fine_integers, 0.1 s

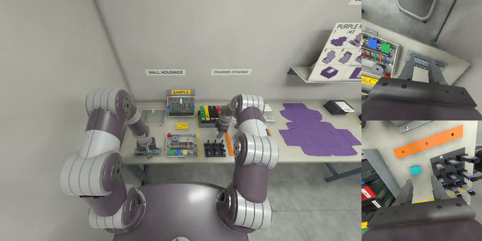R 514 -270 79, -1 0 -100, -99 12 1, 48. L 354 182 119, -1 0 -100, -20 98 0, 37. Base. Head 0 52. Camera 18 -1 846, 62 0 -78, 0 -100 0
51388,-27006,7912,20793,-23402,-71,4767,35363,18205,11893,3222,-31194,49,3668,0,0,0,-15,8993

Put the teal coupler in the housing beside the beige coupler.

52203,-28794,5202,20714,-23492,108,4768,35400,18178,11878,3220,-31184,55,3668,15,-1,-1,-11,8993
